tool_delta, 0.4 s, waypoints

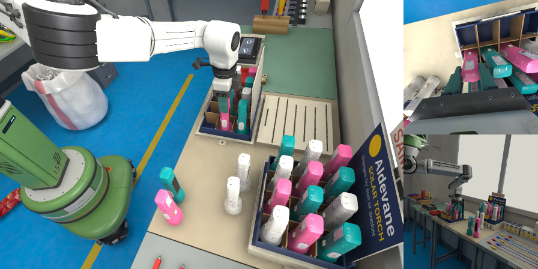R 23 504 526, 0 100 0, 31 0 95, 38. Base. Camera 630, -8 78 62, 99 11 0

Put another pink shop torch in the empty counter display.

R500500501500500500513
